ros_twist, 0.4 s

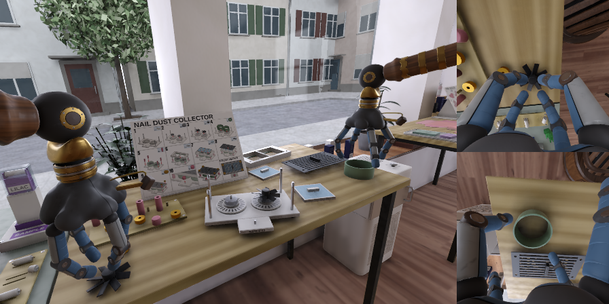R 434 -604 83, 0 0 -100, 71 70 0, 116, tips 0 -68 179, 146 0 157, 0 68 179, -141 0 162. L 444 275 56, 0 0 -100, -83 -56 0, 36, tips 0 28 179, 28 0 179, 0 -28 179, -27 1 179. Base. Camera 8 219 378, 83 -47 -31, -51 -86 -6

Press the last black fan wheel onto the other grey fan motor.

right_twist: {linear: {x: 0.000, y: 0.000, z: 0.000}, angular: {x: 0.00, y: 0.00, z: 0.00}}
right_gripper: {position: 0.116}
right_thumb: {thumb_x: 0.000, thumb_y: 0.000, thumb_z: 0.000}
right_index: {index_x: 0.000, index_y: 0.000, index_z: 0.000}
right_middle: {middle_x: 0.000, middle_y: 0.000, middle_z: 0.000}
right_ring: {ring_x: 0.003, ring_y: 0.000, ring_z: 0.003}
left_twist: {linear: {x: 0.000, y: -0.001, z: -0.070}, angular: {x: 0.00, y: 0.00, z: 0.00}}
left_gripper: {position: 0.025}
left_thumb: {thumb_x: 0.000, thumb_y: -0.012, thumb_z: 0.000}
left_index: {index_x: -0.015, index_y: 0.000, index_z: 0.000}
left_middle: {middle_x: 0.000, middle_y: 0.015, middle_z: 0.000}
left_ring: {ring_x: 0.015, ring_y: -0.002, ring_z: 0.000}
cmd_vel: {linear: {x: 0.000, y: 0.000}, angular: {z: 0.000}}
